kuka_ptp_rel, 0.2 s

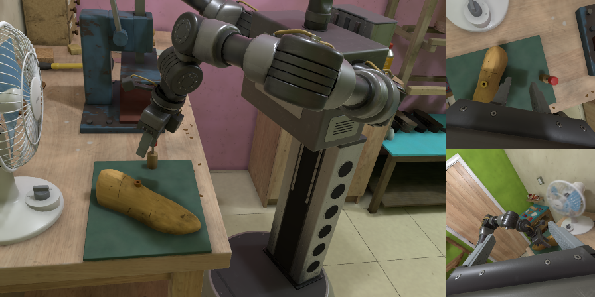R joints 115 51 -42 143 -64 -2 -7, 387 -113 448, 58 80 -15, 73 -59 -34, 110. L joints 113 20 -99 105 -68 9 -49, 540 62 124, 22 -25 -94, -74 -67 1, 38. Torso joints 658. Camera 836 797 623, -48 -70 -53, -86 50 11

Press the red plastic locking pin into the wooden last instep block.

R: PTP_REL {A1 -0.05, A2 0.02, A3 0.00, A4 0.08, A5 0.02, A6 -0.05, A7 0.02}
L: PTP_REL {A1 1.32, A2 -5.28, A3 0.39, A4 1.52, A5 -0.23, A6 -0.84, A7 9.08}
